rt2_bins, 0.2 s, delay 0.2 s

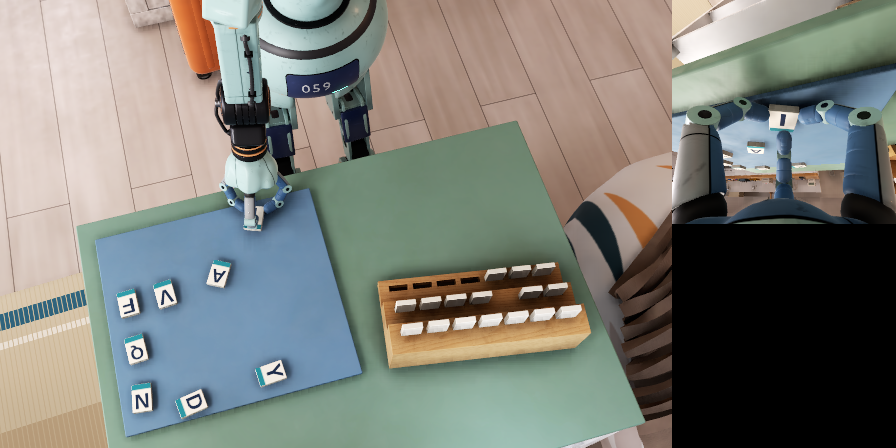R 335 -192 16, 35 -11 -93, 70 69 18, 30, tips 0 -26 133, 20 14 132, -16 9 130. Base. Camera 939 -200 1291, -39 10 -91, 26 97 0

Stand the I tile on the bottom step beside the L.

0 128 128 130 128 128 128 229 128 128 128 128 128 128 128 128 128 128 128 128
